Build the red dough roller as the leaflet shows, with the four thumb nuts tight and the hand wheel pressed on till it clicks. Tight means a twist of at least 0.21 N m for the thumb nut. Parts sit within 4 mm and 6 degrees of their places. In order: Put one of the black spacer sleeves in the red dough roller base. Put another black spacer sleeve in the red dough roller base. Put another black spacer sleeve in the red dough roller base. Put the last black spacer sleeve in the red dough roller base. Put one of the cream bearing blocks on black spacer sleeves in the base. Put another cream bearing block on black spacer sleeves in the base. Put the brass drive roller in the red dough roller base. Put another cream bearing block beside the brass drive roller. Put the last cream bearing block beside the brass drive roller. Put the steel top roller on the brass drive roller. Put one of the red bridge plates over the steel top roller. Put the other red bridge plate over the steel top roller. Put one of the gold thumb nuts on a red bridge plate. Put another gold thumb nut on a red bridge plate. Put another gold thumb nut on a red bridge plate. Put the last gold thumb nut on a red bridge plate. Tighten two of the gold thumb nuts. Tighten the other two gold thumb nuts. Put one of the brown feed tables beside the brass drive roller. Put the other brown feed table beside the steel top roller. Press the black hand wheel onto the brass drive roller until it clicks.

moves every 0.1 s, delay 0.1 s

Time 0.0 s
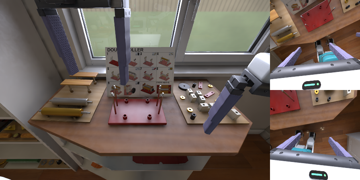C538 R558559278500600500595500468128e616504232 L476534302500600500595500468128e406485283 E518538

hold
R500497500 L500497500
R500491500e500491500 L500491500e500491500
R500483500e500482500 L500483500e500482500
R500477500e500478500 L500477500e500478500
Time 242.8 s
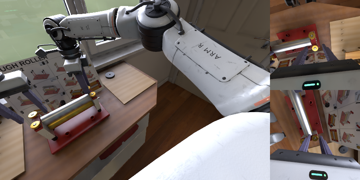C545 R440592340500600500471500596040e512518316 L400592303500600500420500439074e381524230 E470545

R501498500 L499498499
R505487500 L494488498500499500500
R513476499 L487479496500496500500
R529478498500498500500 L473484492500487499500
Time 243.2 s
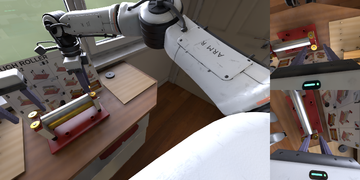C545 R443587340500600500471499596040e515515317 L397587302500600500422500437074e381522228 E470545

R543486497500495500500 L461495488501479499500e491500481
R549492497499493500500 L457503487502473499500e490502479
R551496497499493499500 L457505488502470499500e492502481
R552498497499492499500 L458507488502469499500
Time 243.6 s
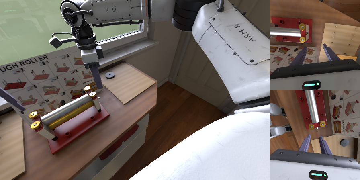C545 R463583338499600501463499593040e537508323 L379587297502600502452503413074e377523220 E470545

R552498497499492499500 L458507488502469500500
R552499497500492499500 L458508487502469500500
R552499497500491499500 L458508488502469500500
R552499497499491499500 L458508488502468500500
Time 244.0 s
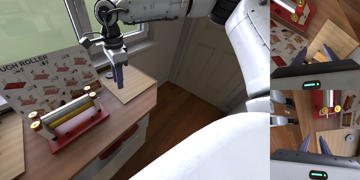C545 R485582337499600501451499587040e560507324 L360590292501600506498506400074e374526214 E470545

R552499497499492499500 L457508488502469501500e498501492
R552499497499492499500 L457509488502469502500
R552499497499492499500 L459509489502470502500
R553499497500492499500 L464511489501475501500
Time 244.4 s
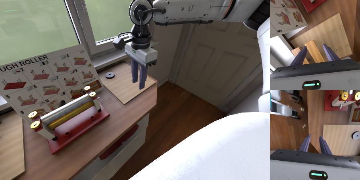C545 R508581335499600500441499581040e582511320 L341594286496600508544509411074e373528211 E470545

R552499498500492499500 L469511491501481501500
R549499498499493499500 L477513493501487501500
R544499498499494498500 L483514496501492501500
R536500498500496498500 L491509498500496501500
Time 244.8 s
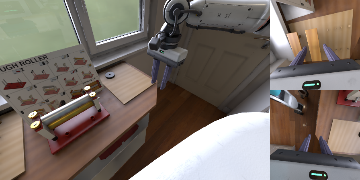C545 R527580334499600500434499575040e598518314 L331599283494599509561511422074e373530212 E470545

R526500498500498499500 L497503499500499501500
R515500499
hold
hold
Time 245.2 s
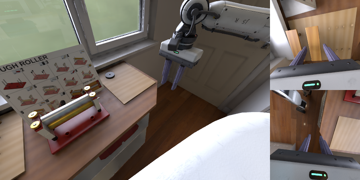C545 R536580333499600500432499573040e606524308 L330601283493599509563511423074e373531213 E470545

hold
L500507502
L500515504
L499517503
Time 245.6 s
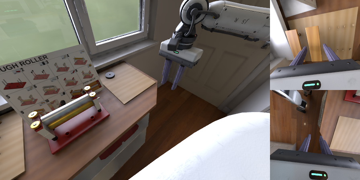C545 R536580334500600500432500573040e606524308 L330604284493599509563511423074e373533214 E470545

L499513501
L500507500
hold
L500500500
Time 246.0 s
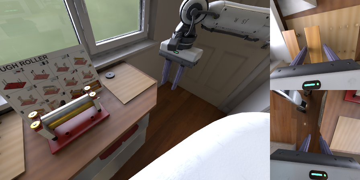C545 R536580334500600500432500573040e606524308 L330608284493599509563511423074e373534214 E470545

hold
L500500500500500500460
L500500500500500500460
L500500500500500500460
hold
L500500500500500500460
L500500500500500500490
L500497500500500500490
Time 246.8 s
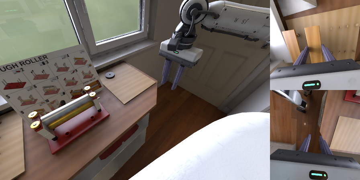C545 R536580334500600500432500573040e606524308 L330608284493599509563511423057e373534214 E470545

L502484499500500500490e500491497
L506468496e499483492
L515458489e498479480
L523455484
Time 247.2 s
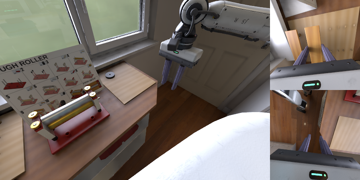C545 R536580333500600500432500573040e607524308 L331601283492599509563512423057e373531212 E470545

L528455483
L532458486
L538462492500500500500
L543467497501500500500
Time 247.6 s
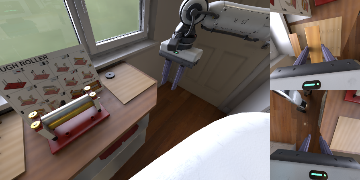C545 R536580334500600500432500573040e606524308 L342582277492599509563512423057e372524200 E470545

L548474503501499500500
L551481509501499501500e503488502
L552488514501500501500e504487509
Re500496499 L553492518502500500500e504489514
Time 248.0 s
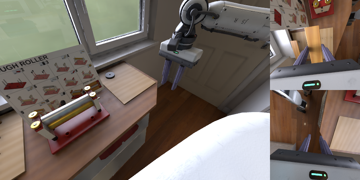C545 R536580334500600500432500573040e606524308 L362570277490599511563515424057e373519197 E470545

L553494519502499500500e505489519
L552494519502499501500e506488523
L552495519e508487526
L552496519501500500500e510486528
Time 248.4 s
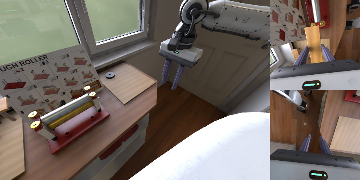C545 R536580333500600500432500573040e606523308 L385567285487598514564518425057e375514204 E470545

L552495519502499501500e513486530
L551495519502499501500e516485531
L552498519502500501500
L551501519502500501500
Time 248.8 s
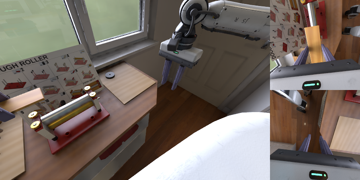C545 R536580333500600500432500573040e606523308 L411565294485598516565521427057e384506222 E470545

L549510518502499501500
L545521516e521497533
L535534513502500500500e516504528
L523544509e510513523
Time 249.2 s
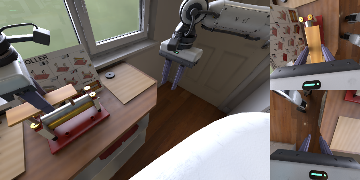C545 R536580334500600500432500573040e606523308 L432572302483597518565524428057e392505236 E470545

L512549504501500500500e503518517
L504547502e499520512
L499538502e498518508
R500500500 L497527502e498514505
